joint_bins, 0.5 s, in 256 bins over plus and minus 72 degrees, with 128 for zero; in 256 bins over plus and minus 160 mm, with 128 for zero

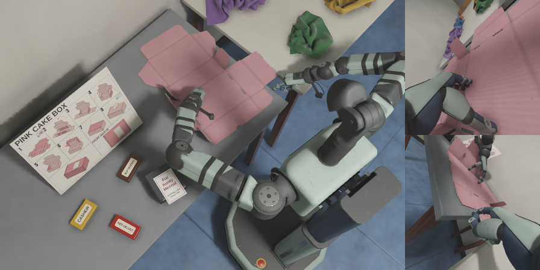R joints 92 83 52 118 12 1 -111, 404 -269 2, 12 13 -98, 70 70 18, 0, tips 28 66 79, 24 92 102, 4 34 54, -8 32 49. L joints 91 28 62 82 23 -2 -86, 569 63 12, 3 -3 -100, -61 79 -4, 81, tips 13 12 102, 17 -89 104, 3 -90 105, -10 -90 102. Torso joints 697. Base. Camera -32 560 1585, 28 -25 -93, -62 -79 2

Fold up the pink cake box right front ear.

127 127 127 127 126 128 128 0 128 128 128 128 128 128 128 128 128 128 128 128 128 128 128 128 128 128 128 235 128 128 128 128 128 128 128 128 129 128 128 128 128 128 128 128
